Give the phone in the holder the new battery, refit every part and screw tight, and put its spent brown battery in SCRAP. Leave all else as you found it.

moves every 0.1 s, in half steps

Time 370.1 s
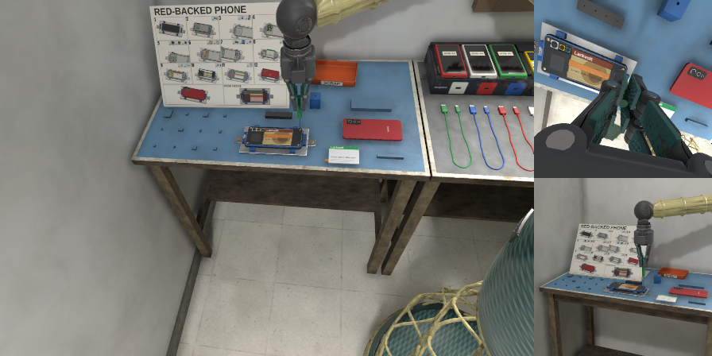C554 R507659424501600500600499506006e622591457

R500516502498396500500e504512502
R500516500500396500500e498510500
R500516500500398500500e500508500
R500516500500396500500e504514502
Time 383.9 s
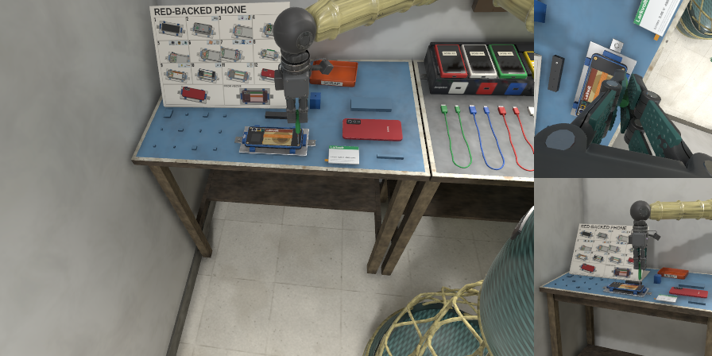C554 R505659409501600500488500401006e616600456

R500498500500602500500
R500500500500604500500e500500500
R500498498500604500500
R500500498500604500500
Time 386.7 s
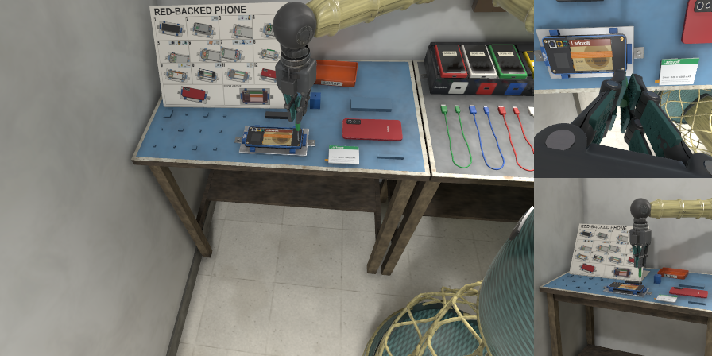C554 R505656410501600500590499457006e616600456

R498498496500500500500
R500500500
R500510500
R500518498
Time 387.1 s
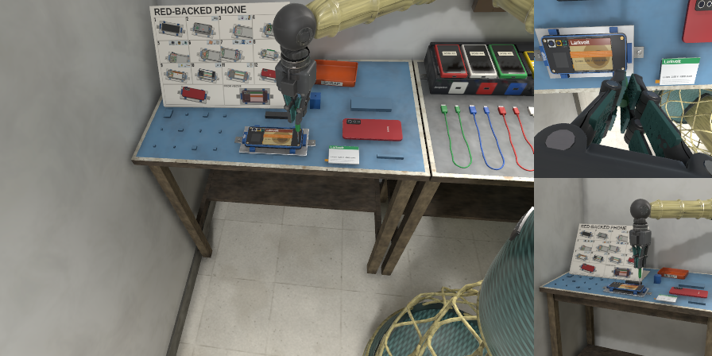C554 R505657410501600499590499456006e616601456

R498524498
R498522498500498500500
R500514500500466500500
R500516500500426500500e502510500
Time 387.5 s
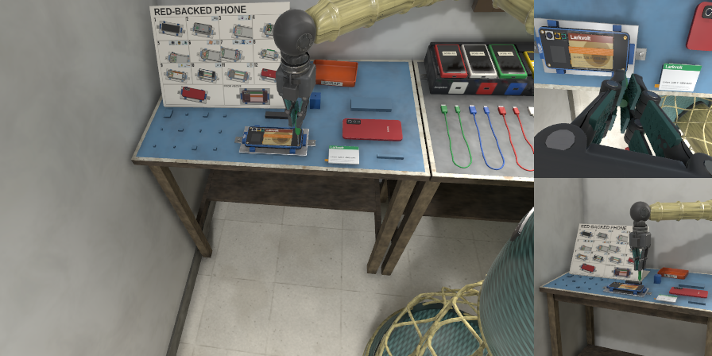C554 R505660409500600500596499472006e616601456

R500516500500402500500e502512500
R500516500500396500500e502508500
R500516500498394500500e502508500
R498516500498394498500e500506500
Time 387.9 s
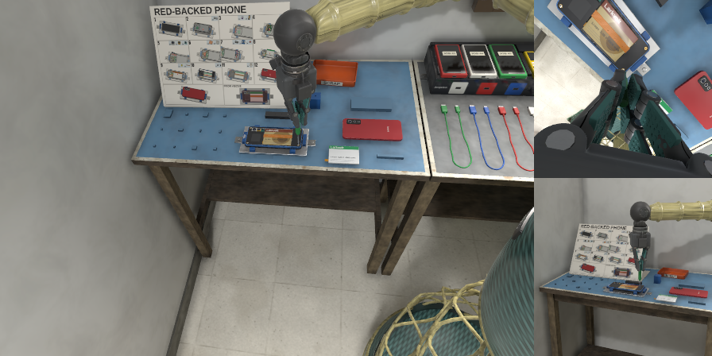C554 R505660409501600500588500547006e616602456

R498516500500396500500e500504500
R500516500500394500500e500502500
R500516500498394500500e502508500
R500516502498394500500e502508500
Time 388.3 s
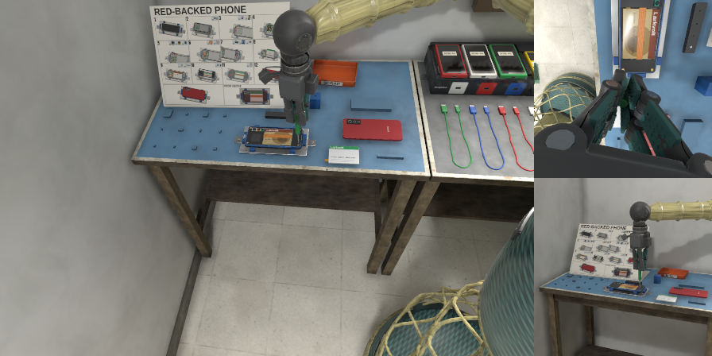C554 R505660409501600500531500595006e616601456

R500516500498394500500e502508500
R500516500498394500500e502508500
R498516500498394500500e500502500
R498516500498396500500e500502500
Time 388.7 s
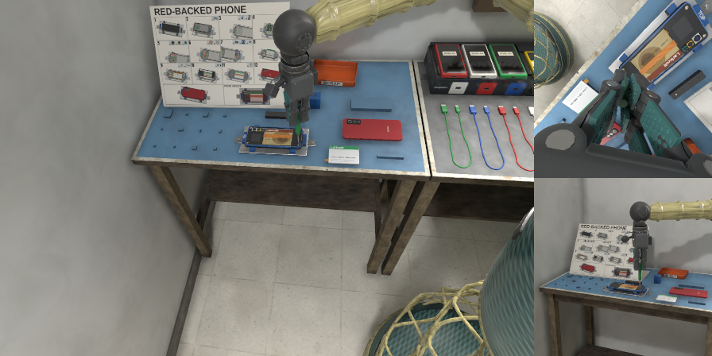C554 R505660409501600500464500593006e616601456

R500516500498396500500e502510500
R500516500498394500500e502512500
R500516500498394500500e502508500
R500516500498394500500e500504500
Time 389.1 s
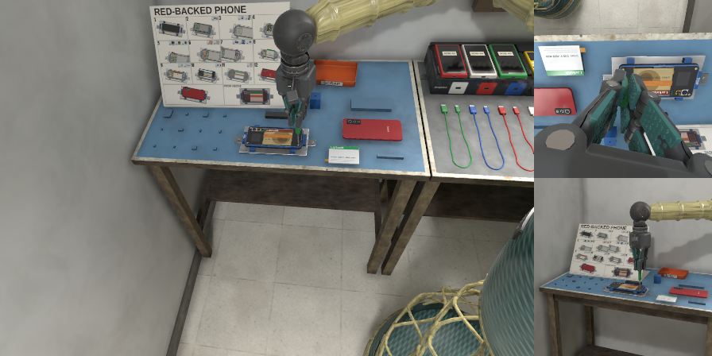C554 R505660409501600500409501542006e616601456

R498516500498394500500
R500516500498394500500e502508500
R500516498498394500500e502512500
R500516498498394500500e500508500
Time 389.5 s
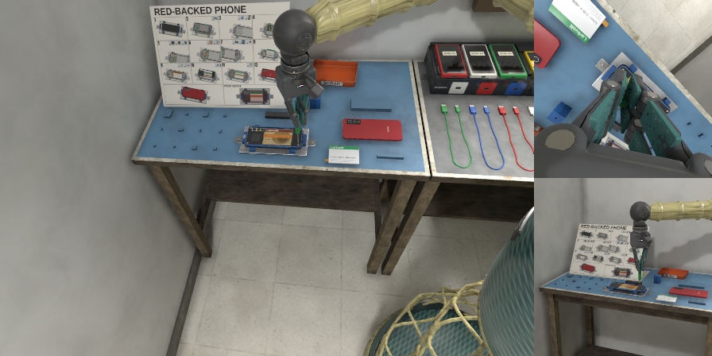C554 R505659409501600500406501467006e616600456

R500516500498394500500e502506500
R500516500498396500500e502512500
R500516500498396500500e500504500
R500516498498394500500
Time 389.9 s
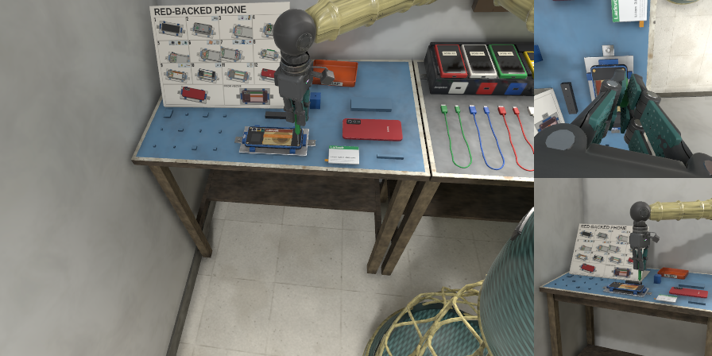C554 R505659409500600500464500407006e616600456

R500516498498394500500
R500512500498408500500
R500502500498446498500e498508500
R500492498500494500500
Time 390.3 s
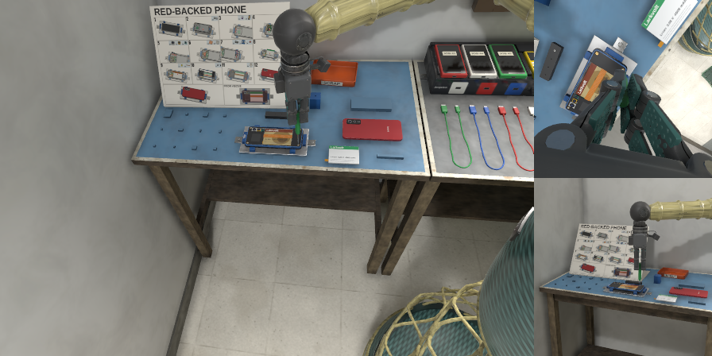C554 R505659409501600499515499401006e616599456

R500492498500548500500
R500494500500586500500e502500502
R500498500500602500500
R500500500500604500500e500502500
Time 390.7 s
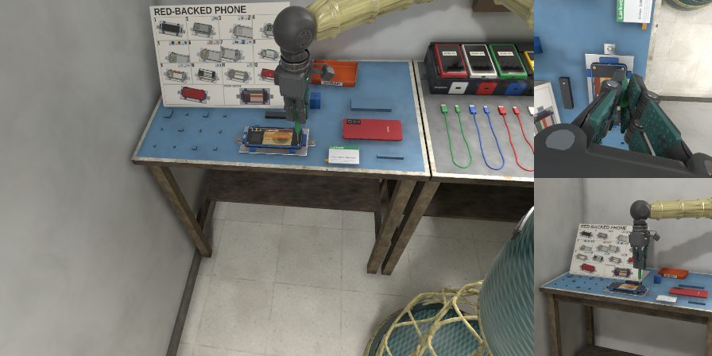C554 R505658409500600499455500411006e616599456

R500502498500604500500
R500500498500604500500e498502500
R500498500502602500500
R500500500502604500500e498502500
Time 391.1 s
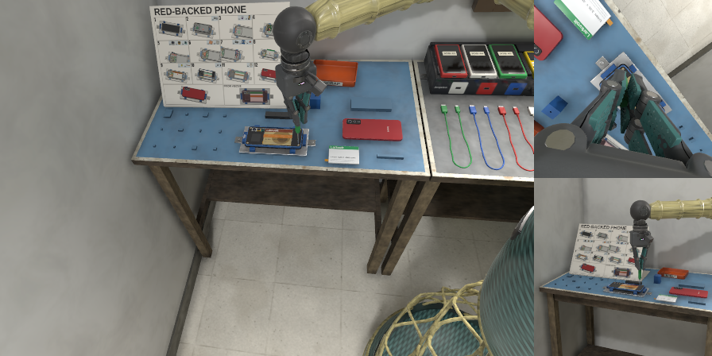C554 R505658409500600500406500467006e616599456

R500500498500606500500
R500500498500604500500
R500500500500604500500e500498500
R500500500500604500500
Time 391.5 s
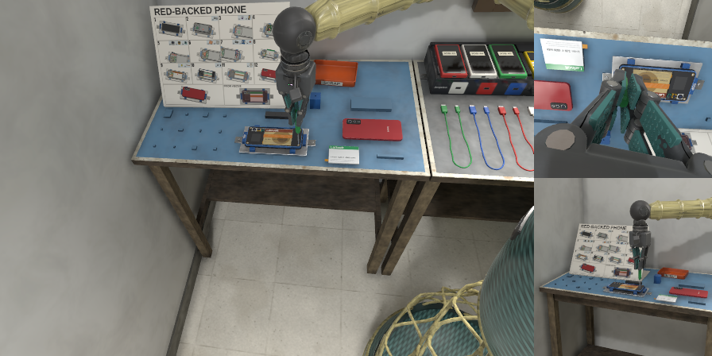C554 R505658409501600500406501534006e616599456

R500500500500604500500e500502500
R500498500500604500500
R500500498502604500500e498504500
R500498500502604500500
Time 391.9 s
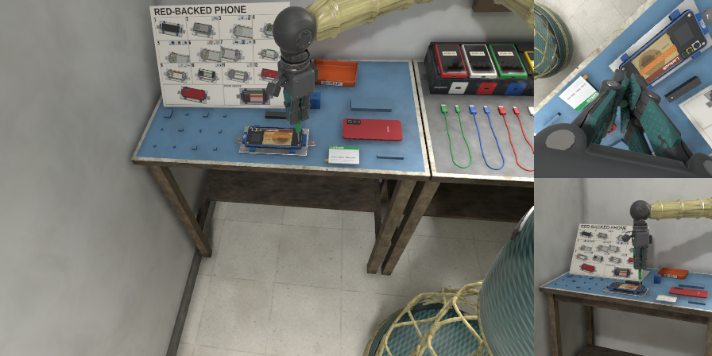C554 R505658409501600500456501590006e616599456

R500500500500606500500
R500500500500604500500e500502500
R500500498502604500500
R498500498502604500500e498504500
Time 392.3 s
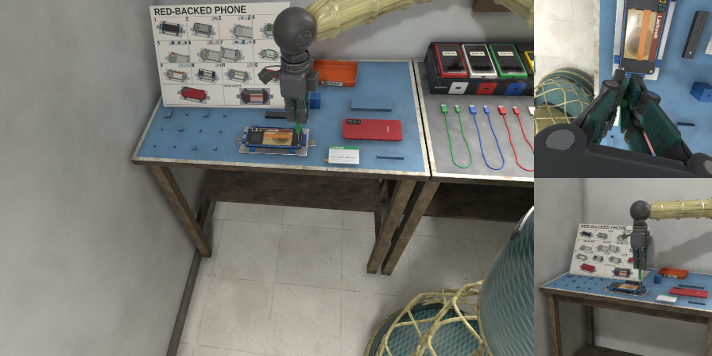C554 R505659409501600500531500595006e616599456

R498498500500604500500
R500500500500604500500
R500500500502604500500e502502502
R500494498502604500500
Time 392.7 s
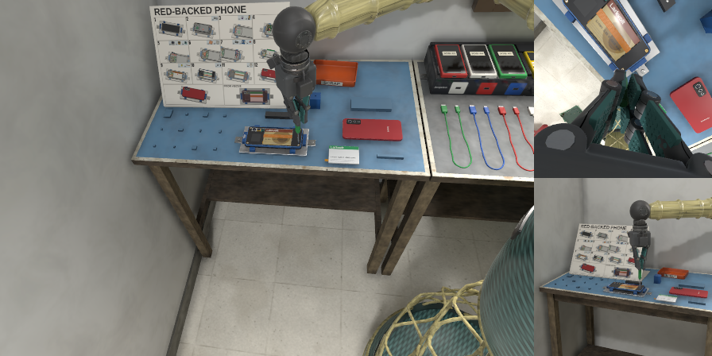C554 R505658409501600500593499537006e616599456

R500492498500604500500
R500492498500604500500e500498500
R500492500500604500500e500500500
R500494500502578500500
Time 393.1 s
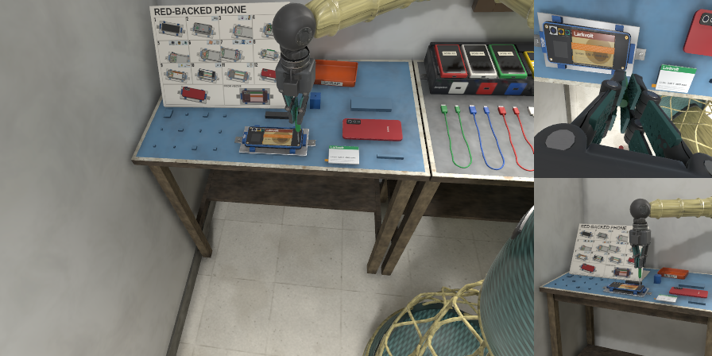C554 R505656409501600499593499464006e616598456

R500496500502538500500
hold
hold
hold
R498510498
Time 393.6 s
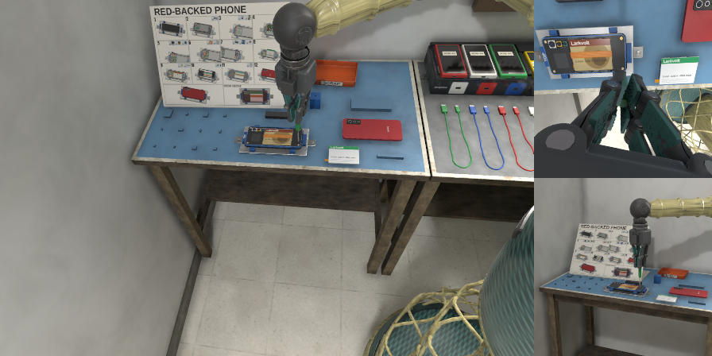C554 R505656409501600500590499455006e616597456

R498520498
R500524500
R500520500500492500500
R500516500500456500500
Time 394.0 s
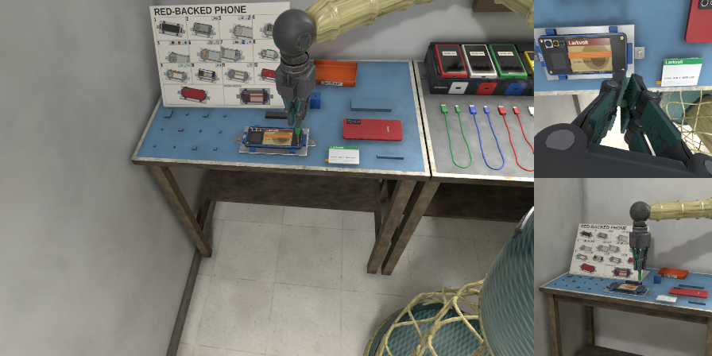C554 R505659409501600500590499457006e616598456

R500516500498418500500e502512500
R498516500498400500500e500510500
R500516500498394500500e502510500
R500516500500394500500e500506500
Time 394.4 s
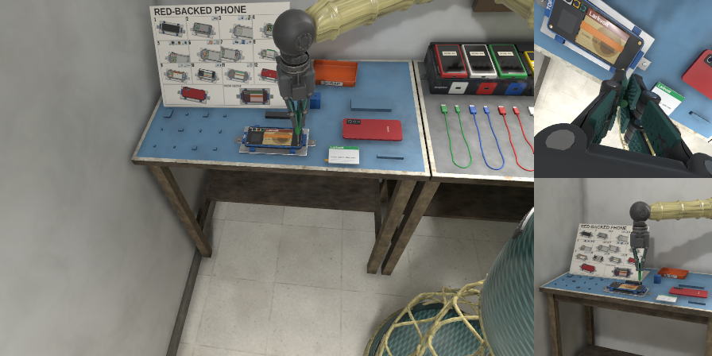C554 R505659409501600500597499523006e616599456

R500516500498394500500e502508500
R498516500498394500500e500508500
R500516500498394500500e500504500
R500516500500394500500e498508502
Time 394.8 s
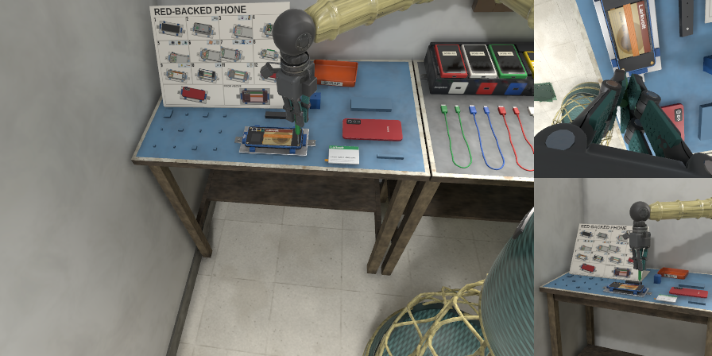C554 R505659409501600500561500579006e616598456

R500516500500394500500e502510500
R500516500498394500500e500504500
R500516500498394500500e502504500
R498516500498394500500e500508500
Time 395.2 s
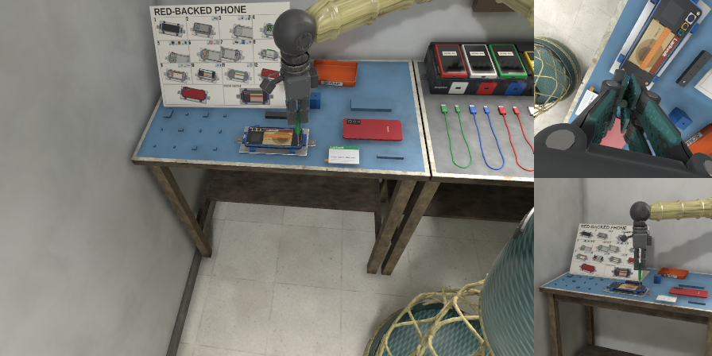C554 R505659409501600500479500598006e616598456

R498516500498394500500e500506500
R498516500500394500500e502506500
R500516500500394500500e500506500
R500516500498394500500e500508500
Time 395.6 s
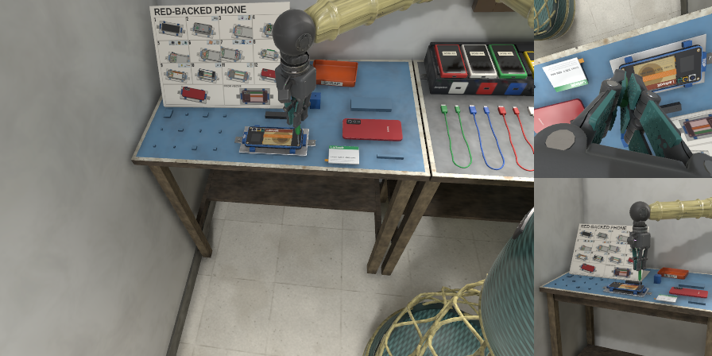C554 R505659409501600500422501563006e616598456

R500516500498394500500e500508500
R500516500498394500500e502508500
R500516500498394500500e500506500
R498516500498392500500e502508500
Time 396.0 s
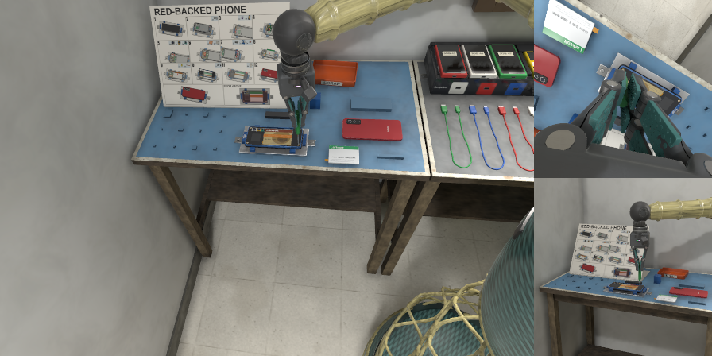C554 R505659409501600500402501481006e616598456

R498516500498394500500e500508500
R500516498498394500500e500506500
R500516498500394500500e502506502
R500516500498394500500e500508500
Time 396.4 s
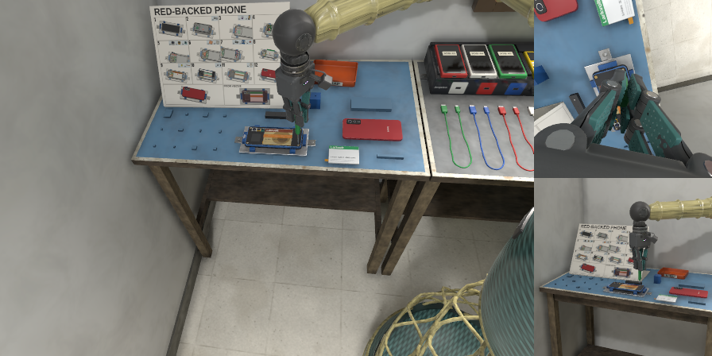C554 R505659409501600500444501417006e616598456

R500516500498394500500e502508502
R500516500498394500500e502508500
R500510500498414500500e502506502
R500500500498454500500
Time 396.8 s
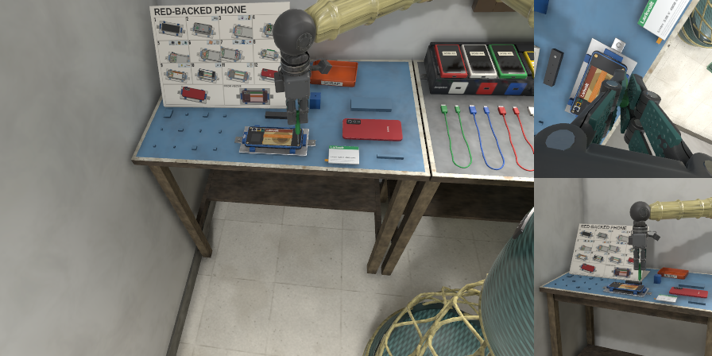C554 R505659409501600500512500401006e616598456

R500492498500504500500
R500492498500558500500
R500494498500592500500e500496500
R500498500500602500500
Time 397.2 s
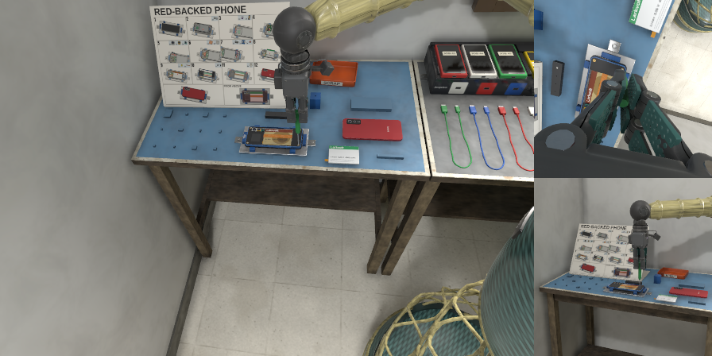C554 R505658409501600499480500402006e616597456

R500500502500604500500e500504500
R500498500502604500500
R500500498502604500500
R498500498500604500500e500500500
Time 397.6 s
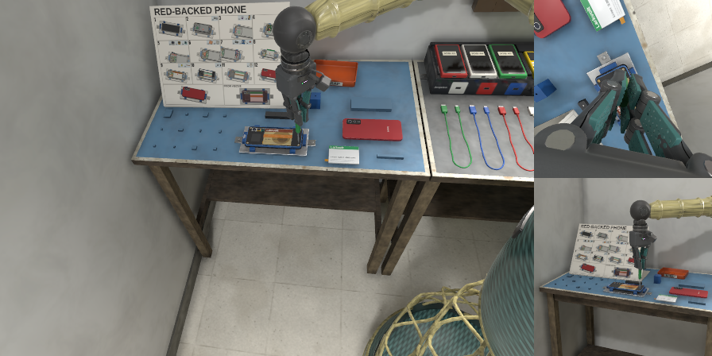C554 R505658409501600500417501444006e616596456

R498500500500604500500
R500500500500604500500e500504500
R500498500500604500500
R500500498500604500500e500502500
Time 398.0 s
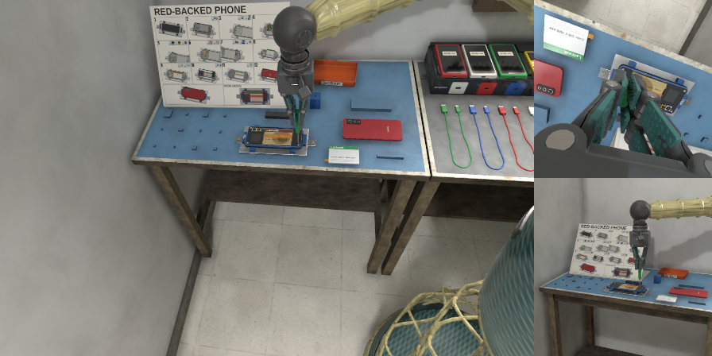C554 R505658409501600499402501517006e616596456

R500500500502604500500
R500502500502604500500e500500500
R500500500500604500500
R500498498500604500500
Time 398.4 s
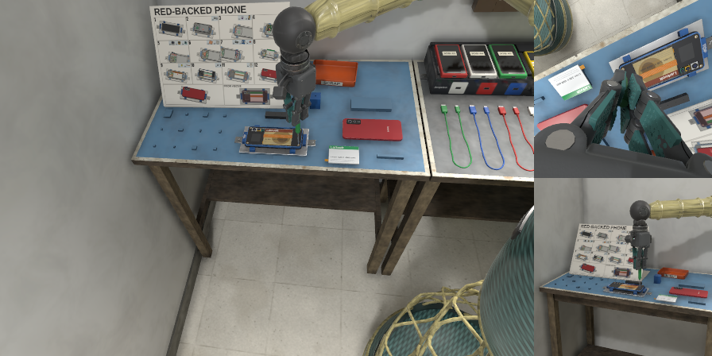C554 R505658409501600499441501581006e616596456

R500498498502606500500
R500500498502604500500e498508500
R500500500500604500500
R500502500500604500500
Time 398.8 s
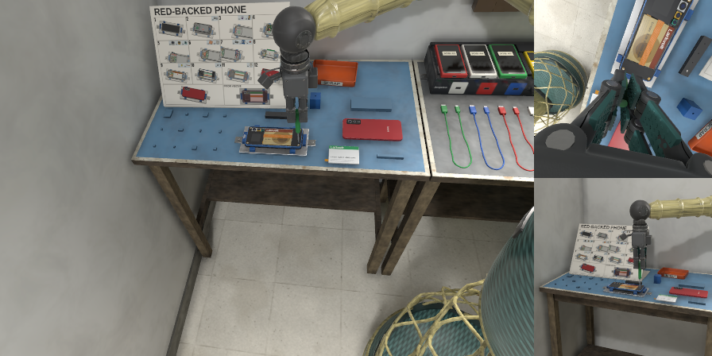C554 R505658409501600500515500599006e616596456

R500500500500604500500e500504500
R498498498502604500500
R500500500502606500500
R500498500502604500500e500498500
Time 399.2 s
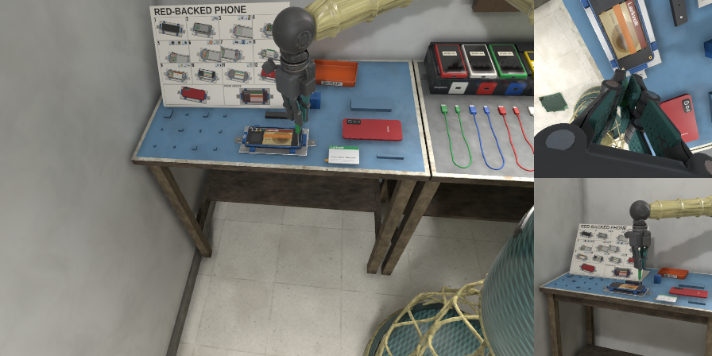C554 R505658409501600500580499560006e616595456

R500494500500604500500
R500492498500604500500
R500490498502604500500e500496500
R500490498502602500500
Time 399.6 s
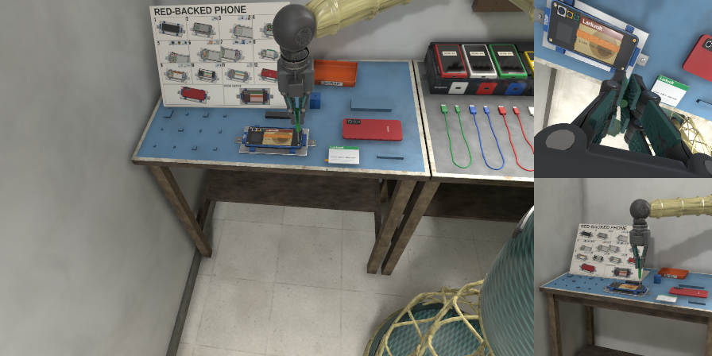C554 R505657409501600500599499487006e616595456

R500494500500570500500
hold
hold
R498500498500500500500
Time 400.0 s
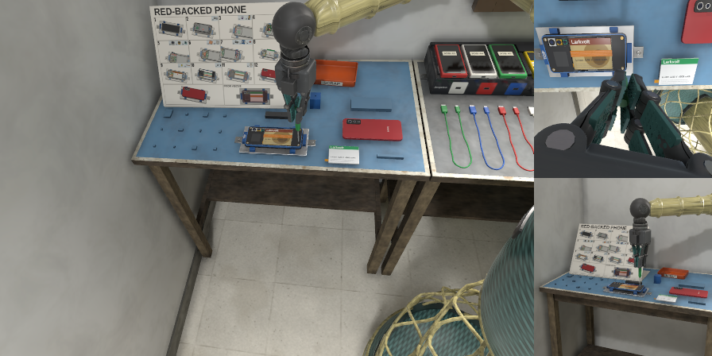C554 R505656409501600500591499458006e616594456

hold
hold
R500508500
R500518500
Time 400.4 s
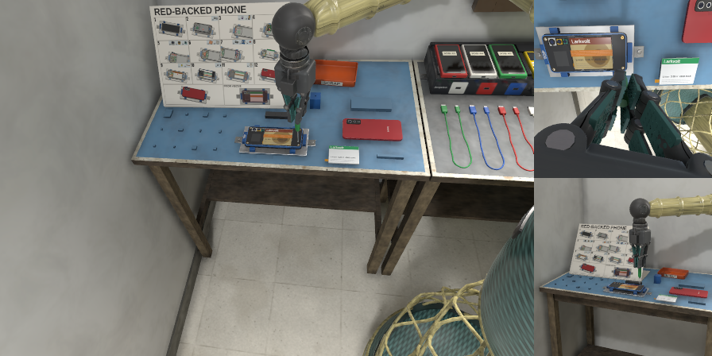C554 R505657409501600500590499457006e616594456

R500524500
R500522500500498500500
R500514498500466500500
R500516500500426500500e500510500
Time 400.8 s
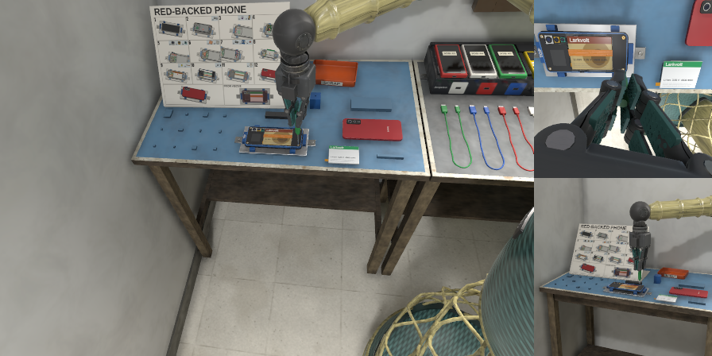C554 R505659409501600500594499466006e616595456

R500516500498402500500e500516500
R500516500498396500500e500514500
R500516500498394500500e500510500
R500516500500396500500e500510500
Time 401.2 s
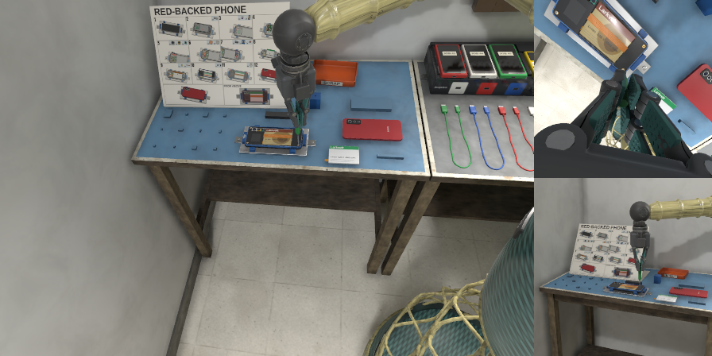C554 R505659409501600500592499539006e616596456

R498516500498396500500e500508500
R500516500498394500500e500508500
R500516500498394500500e502508500
R500516500498394500500e504510502
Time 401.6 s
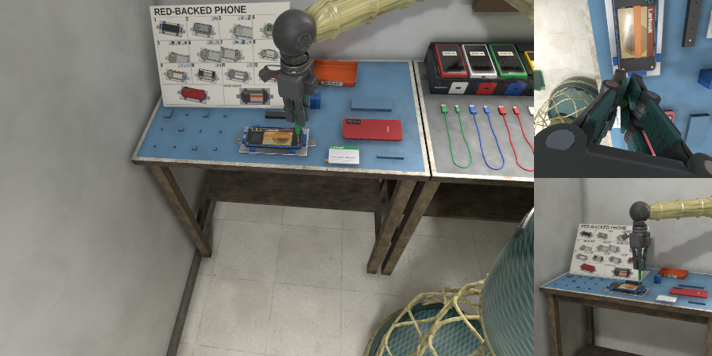C554 R505659409501600500539499592006e616596456

R498516500498396500500e502508500
R498516500498394500500e500508500
R500516500498394500500e502506500
R500516500498394502500e502508500
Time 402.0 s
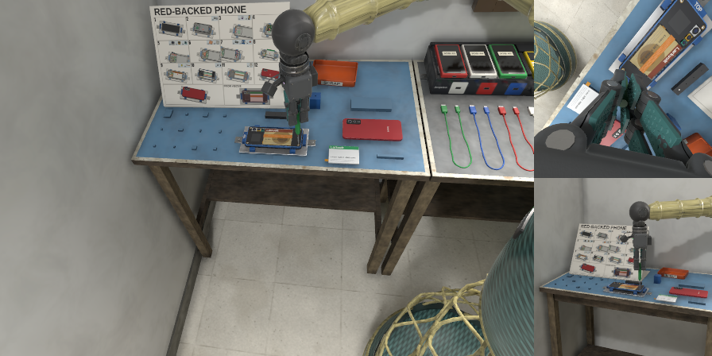C554 R505659409501600500464500593006e615596456

R500516500498394502500e502508500
R498516500498394500500e500506500
R498516500498396500500e500510500
R498516500498396500500e500512500
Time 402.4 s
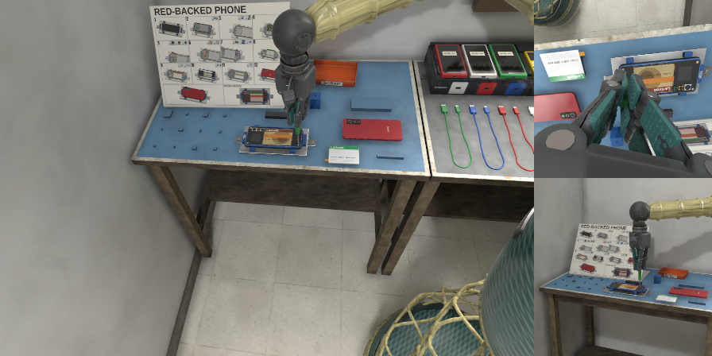C554 R505659409501600500414501550006e615596456

R500516500498394502500e502508500
R500516500498394502500e502506500
R500516500498394500500e500510500
R498516500498394500500e500512500
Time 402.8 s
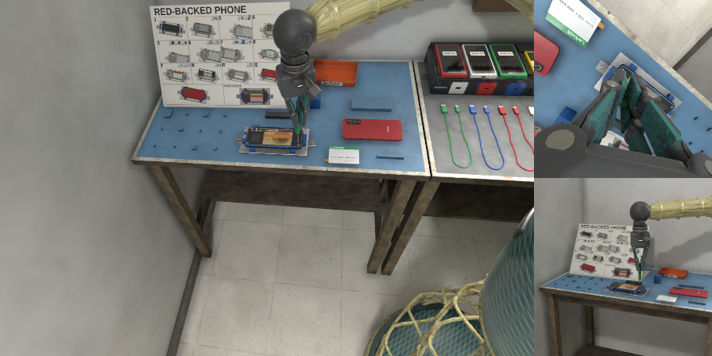C554 R505659409501600500406501466006e616596456

R500516498498396500500e502506500
R500516498498396500500e500508500
R500516500498394500500e500510500
R500516500498394500500e500510500
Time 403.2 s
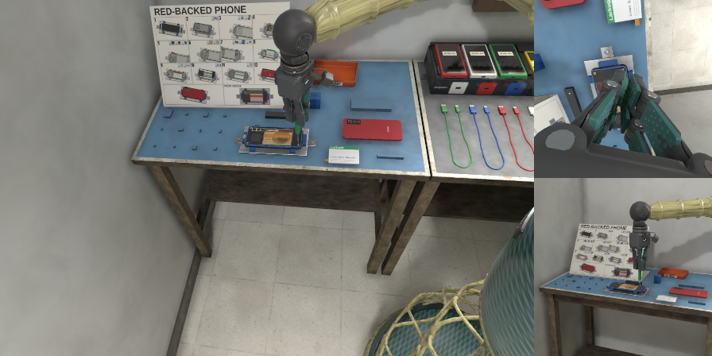C554 R505659409501600500456500410006e616596456

R500516500498394500500
R500512500498406500500
R500502500498446500500
R500492498500494500500
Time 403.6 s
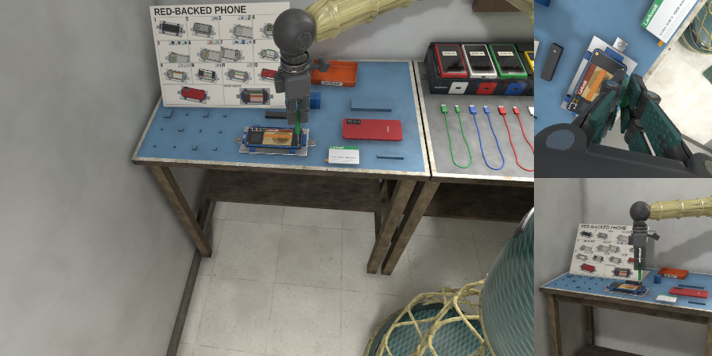C554 R505659409501600500514499401006e616596456

R500492498500548500500e500502500
R500494500500586500500e500504500
R500498500500602500500
R500498500502604500500
